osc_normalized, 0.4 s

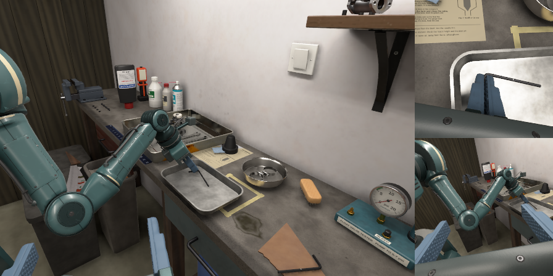R 384 -59 235, -31 95 -7, 95 31 3, 110. L 460 432 27, 50 20 -84, 37 -93 0, 3. Camera 497 -241 445, 1 91 -42, 100 0 3

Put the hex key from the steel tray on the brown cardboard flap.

[0.000, 0.000, 0.000, 0.000, 0.000, 0.000, -1.00, -0.002, -0.001, 0.114, 0.003, 0.000, -0.004, 1.00]
